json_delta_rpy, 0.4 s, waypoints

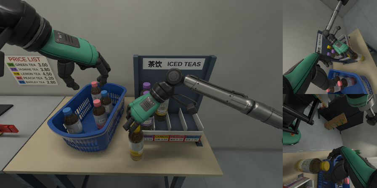R 465 18 225, 29 29 -91, -69 72 1, 42, tips 15 19 124, 23 76 125, 6 76 125, -10 40 66, -21 39 60. L 430 137 426, 36 17 -92, -45 89 -1, 45, tips 15 -17 124, 23 -77 125, 6 -77 125, -10 -40 66, -22 -39 59. Base. Head 0 28. Camera 148 0 590, 82 0 -58, 0 -100 0

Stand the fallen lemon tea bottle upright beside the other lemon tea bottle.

{"right": {"position": {"x": 1.5, "y": 0.6, "z": -19.3}, "rotation": {"roll": 0.0, "pitch": -0.2, "yaw": 0.4}, "grip": 0.27, "thumb": {"thumb_x": 0.5, "thumb_y": 14.0, "thumb_z": -1.9}, "index": {"index_x": -0.5, "index_y": -10.0, "index_z": -0.9}, "middle": {"middle_x": 0.0, "middle_y": -10.0, "middle_z": -1.4}, "ring": {"ring_x": 0.0, "ring_y": 0.0, "ring_z": -0.9}, "little": {"little_x": 0.1, "little_y": 0.0, "little_z": -1.1}}, "left": {"position": {"x": 0.1, "y": -0.1, "z": -0.2}, "rotation": {"roll": 0.4, "pitch": 0.2, "yaw": 0.1}, "thumb": {"thumb_x": 0.1, "thumb_y": 0.2, "thumb_z": 0.0}, "index": {"index_x": 0.0, "index_y": -0.1, "index_z": 0.0}, "middle": {"middle_x": 0.0, "middle_y": -0.1, "middle_z": 0.0}, "ring": {"ring_x": 0.0, "ring_y": -0.2, "ring_z": -0.3}, "little": {"little_x": 0.5, "little_y": -0.3, "little_z": -0.9}}, "base": {"forward": 0.3, "left": 0.2, "turn_left": 0.0}}
